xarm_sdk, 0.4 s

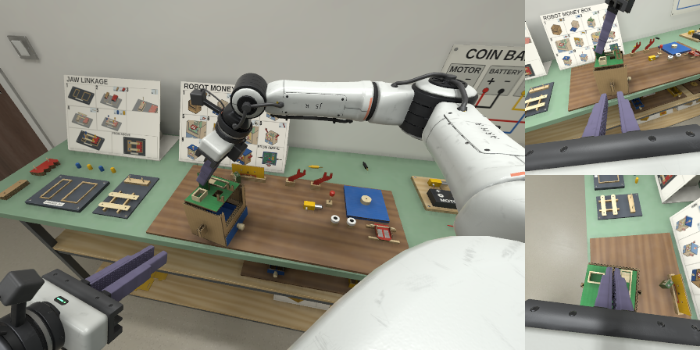R 572 -214 177, 41 29 -86, 46 -88 -7, 3. L 447 -41 160, 43 -78 -46, -88 -48 0, 20. Base. Head -39 40. Camera 136 -53 558, 60 -48 -64, -63 -78 0
right.set_servo_cartesian([572.2, -214.3, 177.2, -175.0, -29.9, 25.1])
right.set_gripper_position(20)
left.set_servo_cartesian([447.1, -41.1, 159.9, -179.9, -62.4, -61.3])
left.set_gripper_position(133)
base.move(0.0, 0.0, 0.0)
head.move(-38.7, 40.1)

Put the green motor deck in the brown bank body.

right.set_servo_cartesian([573.7, -217.3, 170.0, -177.2, -29.6, 26.2])
right.set_gripper_position(0)
left.set_servo_cartesian([447.1, -41.0, 159.9, -180.0, -62.4, -61.3])
